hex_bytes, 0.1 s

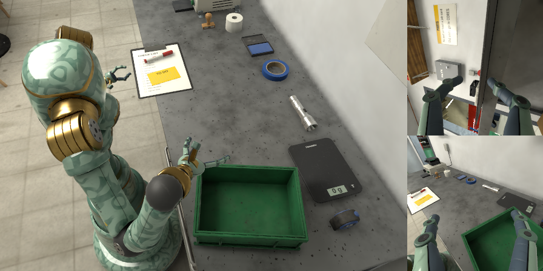R 9 563 374, 46 37 80, 87 0 -50, 83, tips 0 -50 96, 0 49 97. L -331 880 989, 92 -31 23, 30 95 8, 29, tips 0 20 96, 0 -20 97. Camera 1762, 0 81 59, 100 0 0

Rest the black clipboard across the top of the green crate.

7FE7FE7FA800800800000800800800800800800806827873800800800A42800800800800800800
